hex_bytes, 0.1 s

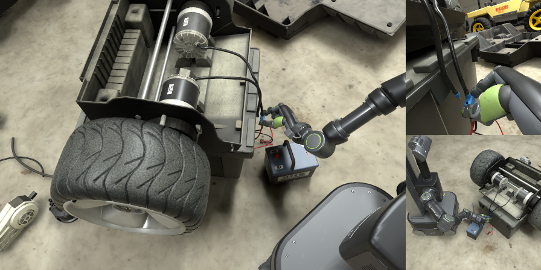R 109 897 535, -79 57 22, 21 -8 97, 8, tips 16 32 114, 21 62 112, 7 51 61, -12 48 55, -26 45 51. Camera 1119, -9 88 47, 99 10 0

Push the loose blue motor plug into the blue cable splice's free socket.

8187FD821800800800FFF800800800800800800800800800800800800800800800
